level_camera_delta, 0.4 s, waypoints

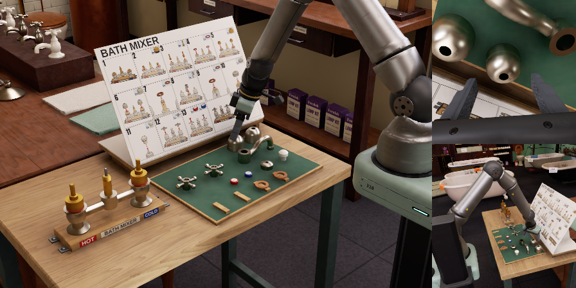R 51 790 1588, -30 95 6, -18 0 -98, 68. Base. Camera 1680, -1 47 89, 100 1 0

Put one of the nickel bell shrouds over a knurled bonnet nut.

R500538500500500500500 B500500500
